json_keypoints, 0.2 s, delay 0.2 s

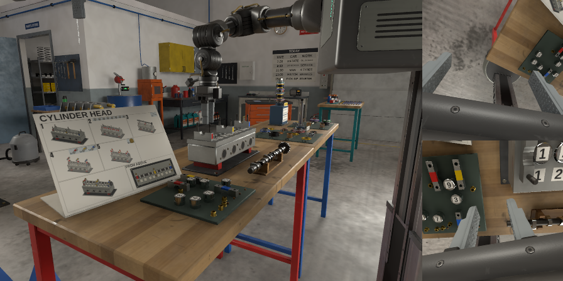R 482 -260 208, 1 0 -100, -10 -100 0, 40. L 582 285 470, 0 0 -100, 0 -100 0, 110. Base. Camera 197 679 343, 27 -94 -21, -96 -28 0
{"right": {"points": [481.1, -260.0, 328.1, 484.8, -230.0, 208.2, 478.9, -289.5, 208.0]}, "left": {"points": [582.5, 284.6, 590.2, 582.5, 219.7, 470.1, 582.5, 349.7, 470.2]}, "base": [0.0, 0.0, 0.000]}

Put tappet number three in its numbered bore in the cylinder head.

{"right": {"points": [468.7, -190.6, 291.8, 488.2, -166.9, 172.0, 450.4, -213.2, 171.6]}, "left": {"points": [582.5, 285.6, 589.7, 582.5, 220.6, 469.8, 582.5, 350.6, 469.7]}}
